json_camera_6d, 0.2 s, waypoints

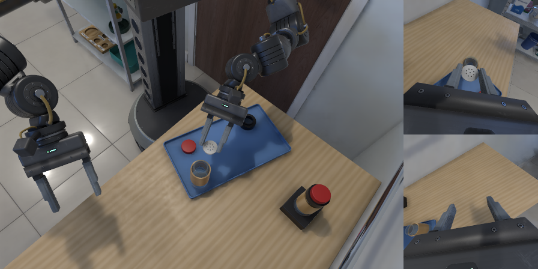R -252 126 553, 29 93 23, -91 34 -25, 72. L 24 26 719, -37 92 11, -91 -38 16, 38. Base. Camera 776, 5 -49 -87
{"right": {"position": [-0.252, 0.126, 0.553], "rotation": [0.308, 0.140, -0.941, -0.908, 0.340, -0.246], "gripper": 0.072}, "left": {"position": [0.024, 0.026, 0.719], "rotation": [-0.191, 0.043, -0.981, -0.911, -0.380, 0.161], "gripper": 0.038}, "base": [0.000, 0.000, 0.000]}

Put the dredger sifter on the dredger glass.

{"right": {"position": [-0.252, 0.124, 0.553], "rotation": [0.307, 0.144, -0.941, -0.909, 0.338, -0.245], "gripper": 0.072}, "left": {"position": [0.023, 0.026, 0.719], "rotation": [-0.190, 0.041, -0.981, -0.910, -0.382, 0.161], "gripper": 0.023}, "base": [0.000, 0.000, 0.000]}
